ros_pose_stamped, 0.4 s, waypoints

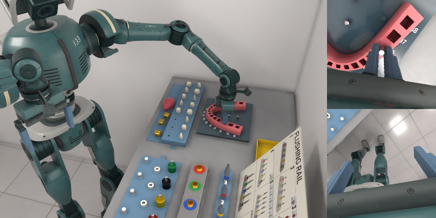R 358 -213 370, 0 0 -100, 0 -100 0, 110. L 488 462 55, 0 0 -100, 62 -79 0, 11. Base. Camera 997 -460 923, -54 58 -62, 74 67 -3
right_pose: {position: {x: 0.3582, y: -0.2125, z: 0.3704}, orientation: {x: -1.000, y: 0.000, z: 0.000, w: 0.000}}
right_gripper: {position: 0.1100}
left_pose: {position: {x: 0.4876, y: 0.4620, z: 0.0552}, orientation: {x: -0.945, y: -0.326, z: 0.000, w: 0.000}}
left_gripper: {position: 0.0108}
base: {forward: 0.0000, left: 0.0000, turn_left: 0.000}

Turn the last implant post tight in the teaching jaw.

right_pose: {position: {x: 0.3582, y: -0.2126, z: 0.3704}, orientation: {x: -1.000, y: 0.000, z: 0.000, w: 0.000}}
left_pose: {position: {x: 0.4876, y: 0.4620, z: 0.0552}, orientation: {x: -1.000, y: -0.029, z: 0.001, w: 0.000}}
left_gripper: {position: 0.0258}
